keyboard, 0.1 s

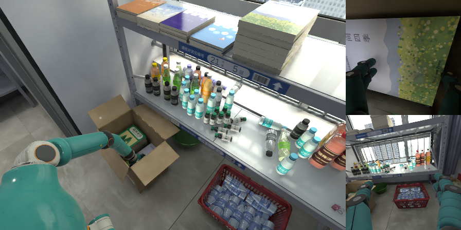R 45 709 -118, 57 7 82, 81 8 -58, 126, tips 0 -75 146, 12 74 147, -12 74 147. L -273 1276 661, 16 97 17, -72 24 -65, 126, tips 0 82 140, 12 -66 147, -12 -66 147. Base. Camera 1477, -1 74 67, 100 2 0

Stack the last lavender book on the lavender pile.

L> x13 thumb 0 -4 0
